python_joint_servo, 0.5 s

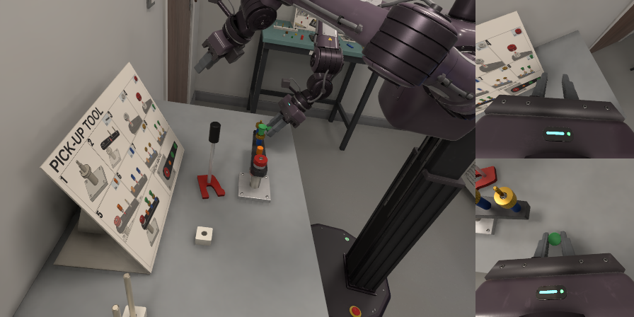R joints 104 13 -121 119 -54 -37 -9, 443 16 61, 55 19 -81, 33 -94 0, 23. L joints 114 41 -102 93 -62 -2 -56, 649 141 282, 57 -21 -79, -35 -94 0, 30. Torso joints 740. Base. Camera 458 871 584, 7 -78 -62, -97 -20 14
right.servo_j([1.816, 0.219, -2.111, 2.076, -0.949, -0.638, -0.150])
right.gripper.move(0.023)
left.servo_j([1.998, 0.722, -1.774, 1.626, -1.079, -0.035, -0.983])
left.gripper.move(0.030)
torso.move(0.740)
base.move(0.000, 0.000, 0.000)

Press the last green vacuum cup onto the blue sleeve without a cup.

right.servo_j([1.954, 0.140, -1.893, 2.024, -1.116, -0.398, -0.096])
right.gripper.move(0.000)
left.servo_j([1.997, 0.721, -1.775, 1.625, -1.079, -0.036, -0.983])
